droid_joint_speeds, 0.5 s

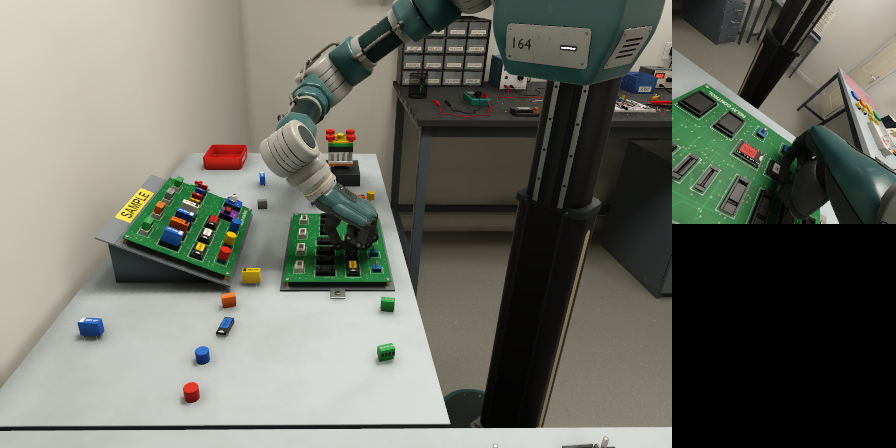R joints 29 49 -54 102 89 -88 -98, 341 -149 21, 0 0 -100, -75 66 0, 0, tips 17 41 106, 19 50 107, 7 45 63, -10 43 56, -22 42 51. Torso joints 826. Base. Camera 877 419 456, -59 -68 -44, -76 65 1

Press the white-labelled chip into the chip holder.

[0.05, 0.05, 0.05, 0.13, 0.07, -0.07, 0.11, 0.89, -0.005, -0.056, 0.019, -0.011, 0.060, 0.018, 0.000, 0.000, 0.017, 0.000, -0.004, 0.018, 0.001, -0.007, 0.011, 0.001, 0.000, 0.000, 0.000]
